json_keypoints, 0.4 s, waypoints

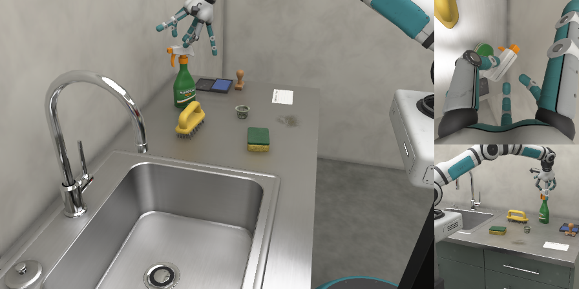R 810 -312 242, 49 16 -86, 58 -80 18, 50, tips 0 -33 146, 110 -35 132, 20 28 146, -19 26 146, -112 -36 130. Camera 396 866 607, 20 -82 -53, -97 -25 1
{"arm": {"points": [750.7, -331.1, 344.9, 789.5, -284.3, 235.7, 829.9, -340.0, 248.6], "thumb": [0.0, -32.6, 145.5], "index": [109.5, -35.5, 132.3], "middle": [19.8, 27.6, 145.9], "ring": [-19.2, 26.2, 145.7], "little": [-111.8, -36.3, 130.0]}}

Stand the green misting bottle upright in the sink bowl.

{"arm": {"points": [754.7, -346.6, 318.7, 789.5, -282.7, 216.3, 839.5, -336.5, 226.6], "thumb": [0.0, -34.9, 146.3], "index": [112.0, -36.1, 129.4], "middle": [21.1, 28.7, 146.7], "ring": [-20.3, 28.2, 146.7], "little": [-112.4, -36.3, 129.4]}}
